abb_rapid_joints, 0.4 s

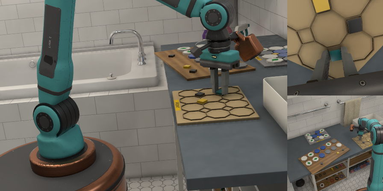R joints 43 9 107 0 63 -70, 537 -449 25, 0 0 -100, -45 89 0, 24. Camera 16 -1504 415, 24 92 -32, 95 -29 -9
MoveAbsJ [43.3,9.5,107.4,0.0,63.1,-70.1], vmax, fine, tool0;
g_MoveTo 24.1;

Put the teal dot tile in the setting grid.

MoveAbsJ [43.5,9.5,107.3,0.0,63.2,-70.4], vmax, fine, tool0;
g_MoveTo 0.4;
